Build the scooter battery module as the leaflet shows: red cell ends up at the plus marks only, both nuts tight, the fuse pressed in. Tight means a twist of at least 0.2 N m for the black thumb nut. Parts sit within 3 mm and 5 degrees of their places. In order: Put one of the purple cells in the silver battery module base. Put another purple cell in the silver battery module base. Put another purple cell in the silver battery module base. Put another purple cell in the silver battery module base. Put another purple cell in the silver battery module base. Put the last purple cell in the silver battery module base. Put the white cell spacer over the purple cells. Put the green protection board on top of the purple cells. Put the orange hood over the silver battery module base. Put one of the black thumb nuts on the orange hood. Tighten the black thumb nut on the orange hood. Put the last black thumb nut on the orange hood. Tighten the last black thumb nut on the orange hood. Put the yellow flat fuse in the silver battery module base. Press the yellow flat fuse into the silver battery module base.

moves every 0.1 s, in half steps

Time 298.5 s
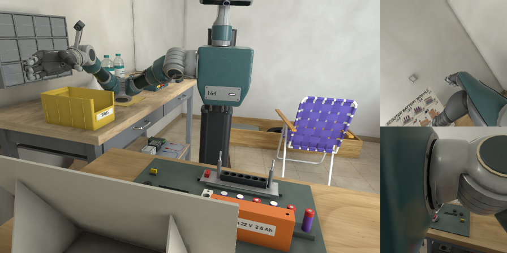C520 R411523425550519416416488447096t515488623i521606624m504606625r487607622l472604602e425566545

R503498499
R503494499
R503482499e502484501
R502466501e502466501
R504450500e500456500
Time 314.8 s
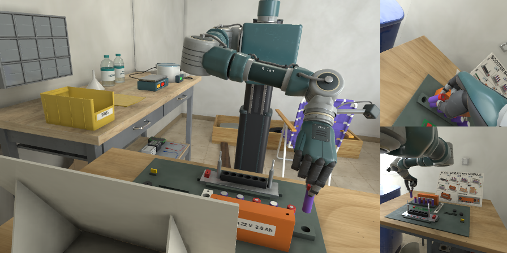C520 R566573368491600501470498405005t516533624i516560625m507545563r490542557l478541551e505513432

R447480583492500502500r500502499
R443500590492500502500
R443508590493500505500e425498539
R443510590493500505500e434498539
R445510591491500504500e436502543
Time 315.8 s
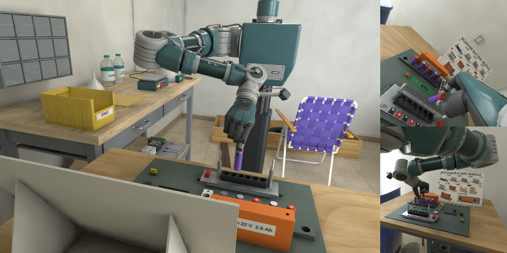C520 R535574412485598484470480407005t516533624i516560625m507545563r490543556l478542551e470512454

R473530547
R490532522499500502500
R498518508
hold
hold
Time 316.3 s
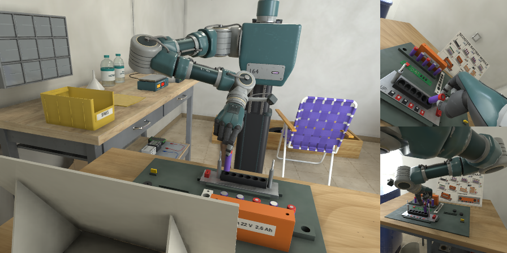C520 R531579419484597482471478407005t516533624i516560625m507545563r490543556l478542551e466516458

hold
R501500498
R499502497
R499504497
R500508500
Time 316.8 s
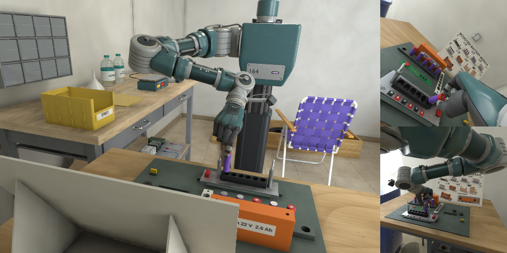C520 R530580418484597482470478407005t516533624i516560625m507545563r490543556l478542551e466516458

R502508501
R503506504
R505502507
R507502508
R504500505504500497500
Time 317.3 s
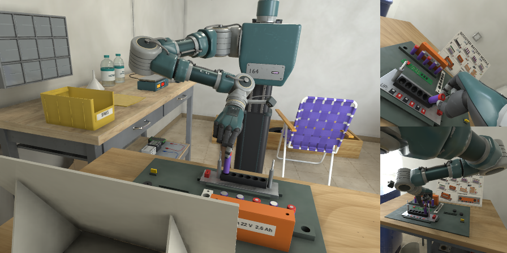C520 R531581419484597482471478407005t516533624i516560625m507545563r490543556l478542551e466517458

R503500499511500497500
R499500493517500493500e491480509
R498502487522500493500
R497502485523500492500
R497504485522500493500
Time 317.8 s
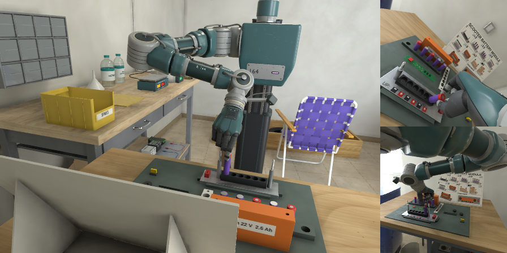C520 R530582417490600499470496405005t516533624i516560625m507545563r490543556l478542551e465514460

R498502490514500496500
hold
hold
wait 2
R502506501
R502514501
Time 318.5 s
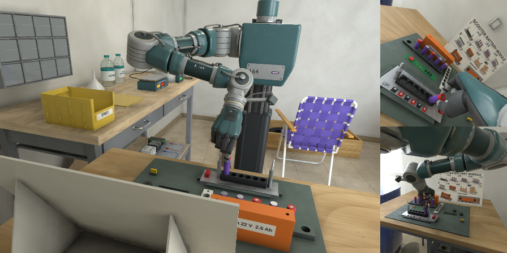C520 R530583416491600503470500405005t516533624i516560625m507545563r490543556l478542551e464513460

R504518502
R504516502
hold
R502502501
hold
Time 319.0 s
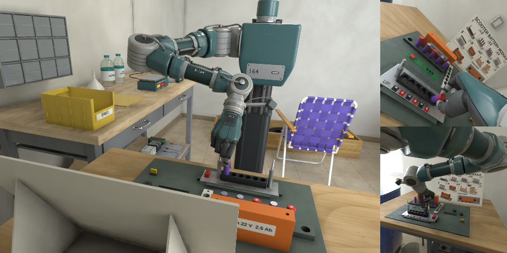C520 R530586416491600503470500405005t516533624i516560625m507545563r490543556l478542551e464515460

hold
Rt501509498i501492498
Rt500501500i500499500
Rt500499500i500501500
Rt500498500i500501500
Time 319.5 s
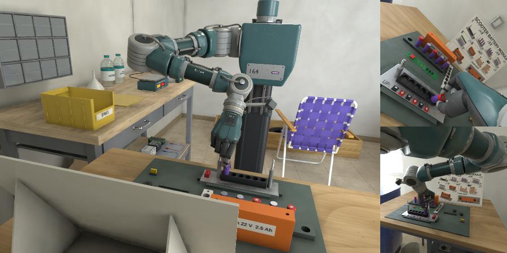C520 R530586416491600503470500405008t515531624i516562625m507545563r490543556l478542551e464515460

Rt500498500i500502500
Rt500498500i500502500
Rt500493500i500508500m500500502r500498504l500499503
Rt500493500m500499507r500499503
Rm500500506r500498507l501498506
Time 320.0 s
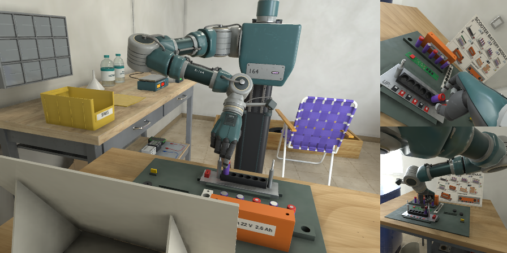C520 R530586416491600503470500405018t515524624i516569625m507544568r490542559l478541554e464515460

Ri499503500m500500506r500500504
Rm500500505r500500504l500500503
Rr500500502l500500502
Rr500500502l500500502
hold
R504490502r500499501
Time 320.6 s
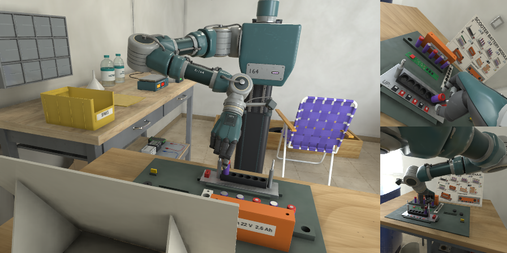C520 R530586416491600503470500405020t515522624i515572625m507544573r490541565l478539559e464515460

R504472502r500499501e495476502
R511458488500496500500
R522452467500490500500
R538462441500482500500r500500501
R551476421500474500500
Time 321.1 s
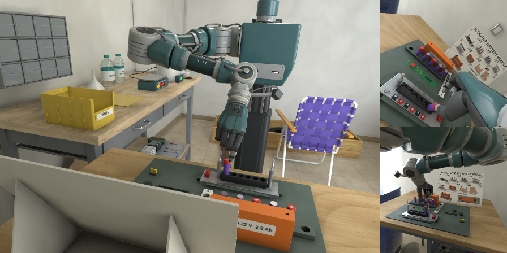C520 R534577409491600502476500403020t515522624i515572625m507544574r490540566l478539559e467509457

R558488408500470500500e545488454
R561492403498470499500e548486453
R561492403498470499500e549492456
R560492405498470499500e549498458
R560492405498470499500
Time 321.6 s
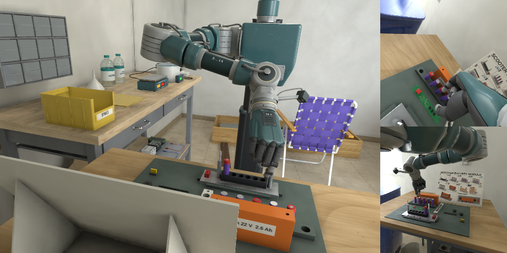C520 R549574385491600501503501400020t515522624i515572625m507544574r490540566l478540559e480506445

R560492405498470499500
R551504421498476499500
R534524450497484501500
R517532477497492501500
hold
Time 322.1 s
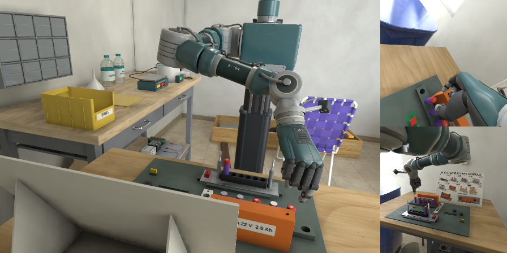C520 R560577367491600499521500402020t515522624i515572625m507544574r490540566l478540559e491510438

hold
R501500503
hold
hold
hold
R504502502
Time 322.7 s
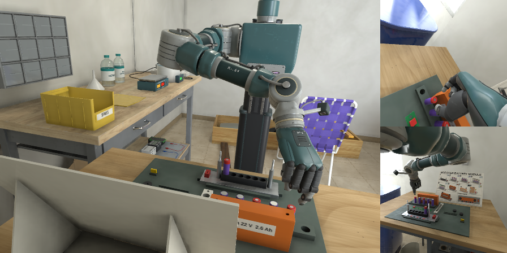C520 R559578367491600498521500402020t515522624i515572625m507544574r490540566l478540559e491510438

hold
hold
hold
R502522501
R500544500e504524500
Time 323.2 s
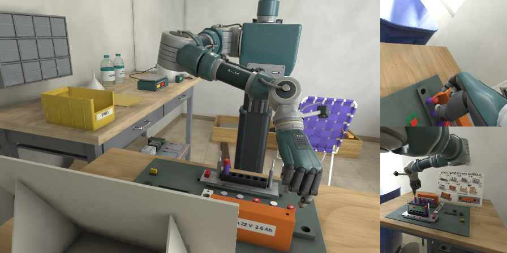C520 R560580367491600498521500402020t515522624i515572625m507544574r490540566l478540559e491511438

R500554500e508524498
R502544501
R503526504
hold
hold
hold
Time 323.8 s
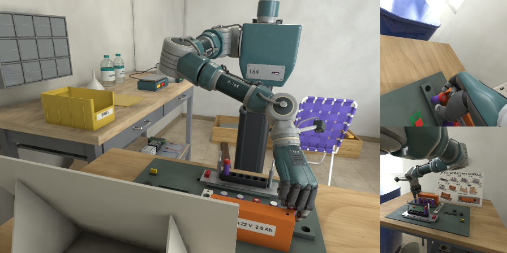C520 R559589367491600498521500402020t515522624i515572625m507544574r490540566l478540559e492516437

Rt500503500i500497500
Rt500505500i500495500
Ri500495500
Rt500504500i500495500
Rt499504500i500495500
Rt499504500i500495500
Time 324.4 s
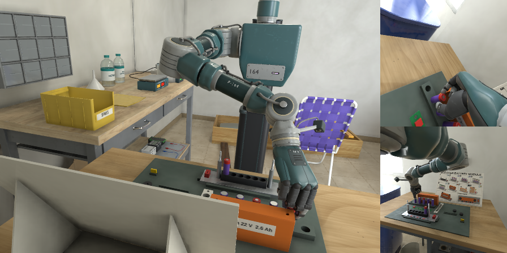C520 R559589367491600498521500402011t515529624i515565626m507544574r490540566l478540559e492516437

Rt500504500i501494500
Rt500504500i501494500
Rt501500500i500498500
Rt501506498i501493498r500500499
Rt501513496i502487495m500500497r500500497l501500498
